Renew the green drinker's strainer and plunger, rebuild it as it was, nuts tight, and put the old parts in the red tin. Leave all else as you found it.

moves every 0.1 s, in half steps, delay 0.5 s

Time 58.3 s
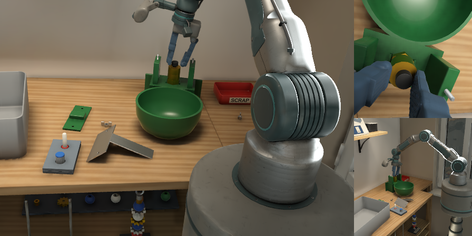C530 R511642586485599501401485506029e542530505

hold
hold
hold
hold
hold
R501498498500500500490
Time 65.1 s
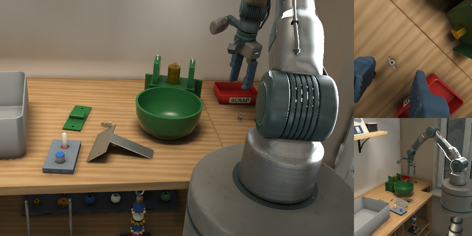C530 R564651580495600508442491581049e565524503

R409450517495596503500
R406462517495578503500
R409480517497556503500
R436504511499530502500
R470520504
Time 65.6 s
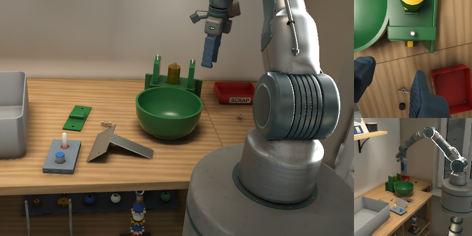C530 R543636584501600504534496594049e553522501

R496516499500502503500
R503504497
hold
hold
R501512498
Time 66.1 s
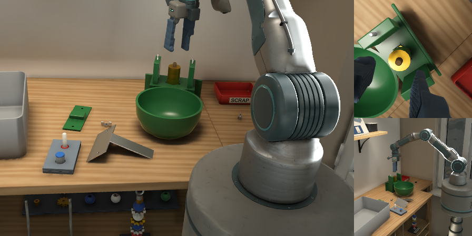C530 R519631589501600500583499556049e542528504

R501530498
R503552497
R501564496
R500558494
R498538496
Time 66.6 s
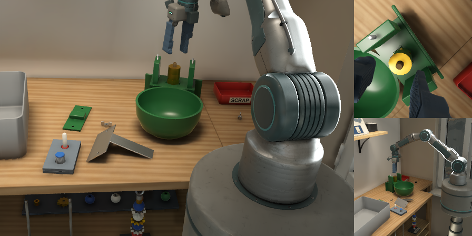C530 R519632589500600500583500556049e542529505

R498518496
hold
R501498496
R501496496500500500482
hold
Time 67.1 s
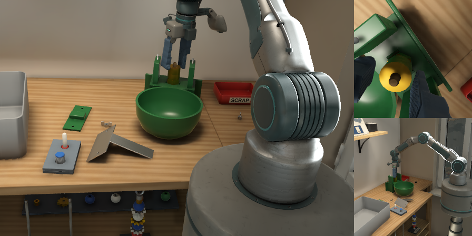C530 R519647589500600499583500556049e541535508

hold
hold
hold
hold
hold
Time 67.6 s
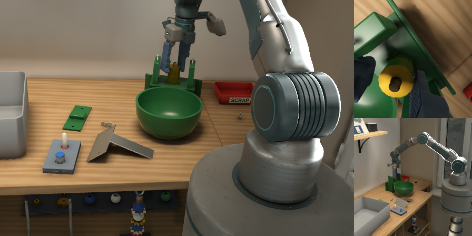C530 R518649588500600500583500556046e540536509

hold
R504496498
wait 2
R501498498501484498500
R500498500501468498500
R497498500500462500500
R497498500500462500500
R497498500500460500500
R497498500500456500500
R493498502502434501500
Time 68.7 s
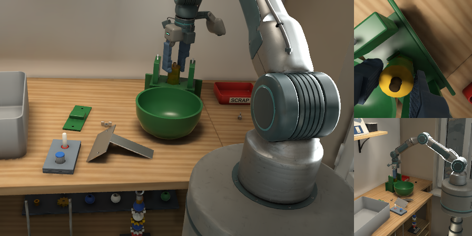C530 R518649588500600500582500557040e540536509

R487498502502408501500
R484498500502392501500
R483498496502386501500
R482498493502386501500
R484498489502386501500
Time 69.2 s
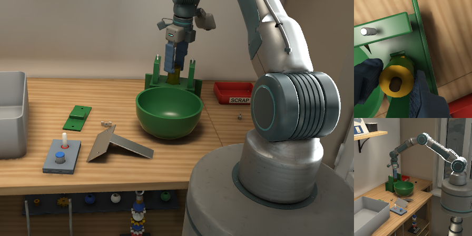C530 R517649590500600500554500584040e539538510

R486498485502384501500
R489498482502384501500
R493498481502386501500
R497498479500386500500
R500498479500384500500
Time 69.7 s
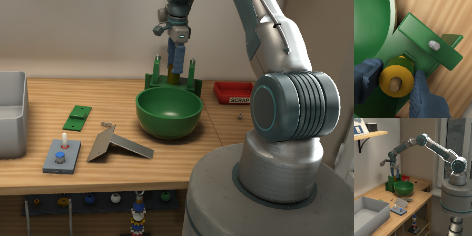C530 R512649590500600500461501592040e537539510

R503498479500384500500
R508498481500386500500
R513498482500386500500
R516498485500386500500
R519498487498386499500
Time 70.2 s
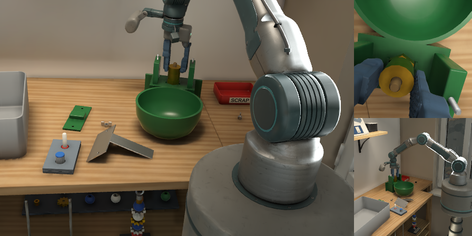C530 R509648587500600501402500519040e535536508

R521498491500384497500
R521498494500384497500
R521498500501386498500
R520498504503386497500
R518498507503384497500
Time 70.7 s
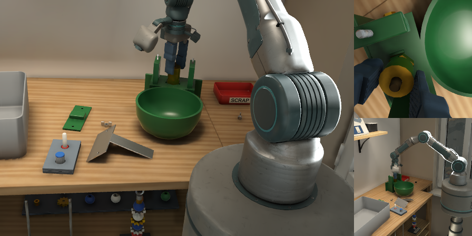C530 R511648581499600501446500416040e537532505

R515498510503386497500
R512498513503390500500
R510498513503398500500
R505498510503424500500
R503498505503452500510
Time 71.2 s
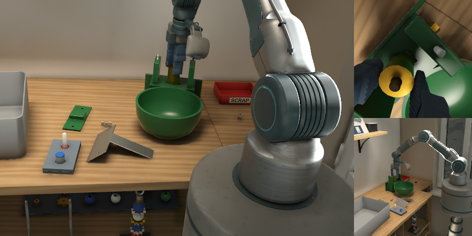C530 R516648581499600499550500413040e539531505

R502498501503476500509
hold
hold
R500498497502504501500
R504496495500516500500
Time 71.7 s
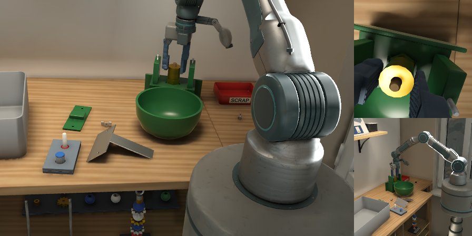C530 R519648585500600499599500489040e540534507

R504494493500536500500
R502494486500566500500
R497496479500594500500
R491496479499608502500
R486498483499614502500
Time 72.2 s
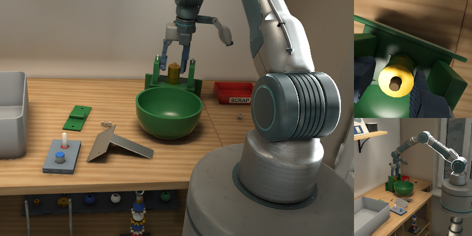C530 R519648585500600500600500500049e540534507

R483498486499616502500
R481496489500618500500
R481496494499618502500
R481498497499616502500
R482498503499616502500
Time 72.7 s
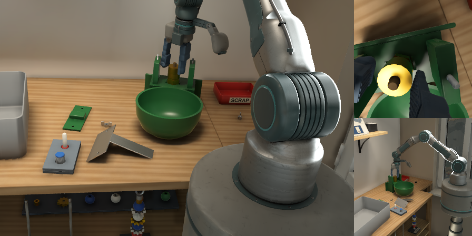C530 R518648582500600500577500437049e540531505

R481496507499616502500
R485498511499616502500
R488498514500616500500
R493496518500616500500
R497496519502618501500
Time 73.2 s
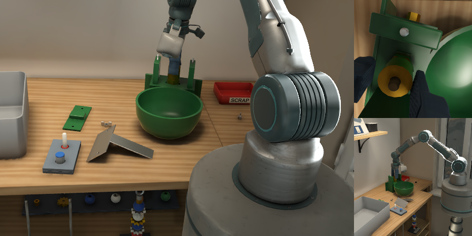C530 R513648580500600500478500402049e537531505

R504498520502618501500
R507496519502616501500
R511496518502616501500
R514496515500616500500
R518498510500612500500
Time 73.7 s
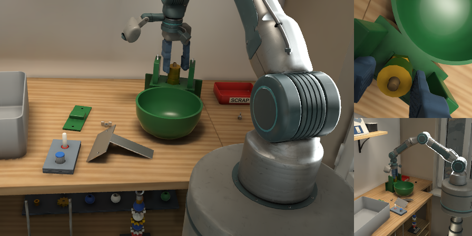C530 R508648584501600499403500475049e535535507

R518498507500602500500
R516498500500578500500
R511496496500550500500
R507496495503524500500
hold
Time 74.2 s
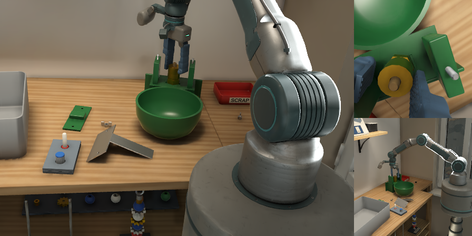C530 R510648590500600500434500575049e536539510

hold
R503496497500498500482
hold
hold
hold
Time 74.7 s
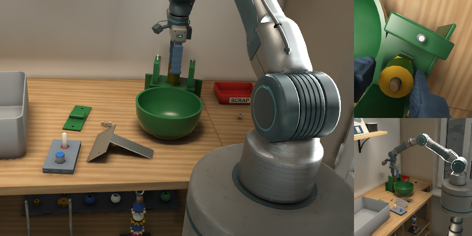C530 R513648591500600500492500600049e538539510

R500496497500498500500
R498496496500484500500
R495496493500464500500
R491496492500434500500
R488496490500406500500
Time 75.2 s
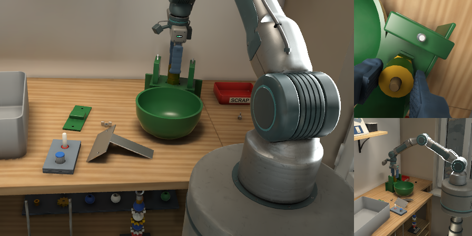C530 R513648591500600501491499600040e538539510

R487496484500392500500
R490496481500386500500
R493496478500384500500
R497496476500384500500
R501496477498384499500
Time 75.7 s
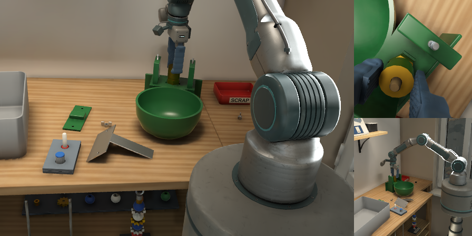C530 R512648590500600501464499593040e537538509

R505496478498384499500
R510496479498384499500
R514496480500384497500
R519496484501384498500
R520496489501384498500
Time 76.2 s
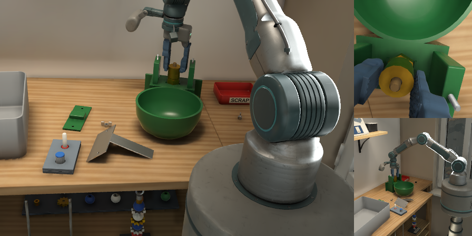C530 R509648587500600501403499524040e536536507

R522496493503384497500
R522496495503382497500
R523496501503382497500
R522496505505384497500
R518496510504384498500
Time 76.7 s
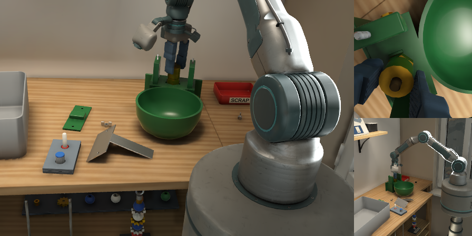C530 R511648581498600500443499418040e537532505

R515496513506384500500
R511496515506388500500
R508496515504398501500
R504496511503422500500
R502496507503450500510
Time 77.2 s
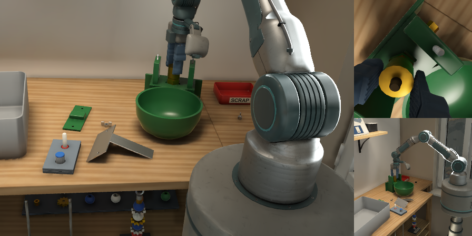C530 R516648581499600498548499412040e539532506

R502496501503476503500
hold
hold
R500496497500504500500
R502496494500518500500
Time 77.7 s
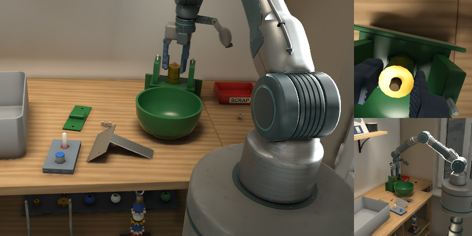C530 R519648585501600499599499484040e540534507

R505496491500536500500
R503496484500566500500
R498498480500594500500
R491498479500608500500
R487498481499614502500
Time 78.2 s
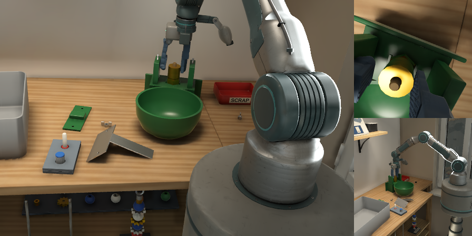C530 R519648586500600500600500500050e541534507

R483496486499616502500
R481496489499618502500
R480498493499618502500
R481498497499616502500
R482496503499616502500
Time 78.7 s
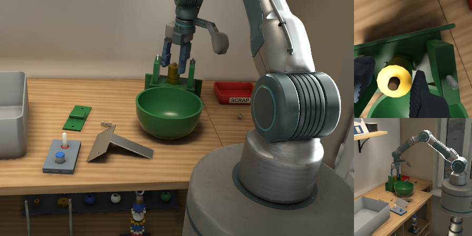C530 R518648582500600500577500437050e540531505

R481496507499616502500
R482498511499616502500
R487498515500616500500
R494496516502618501500
R498498517502618501500
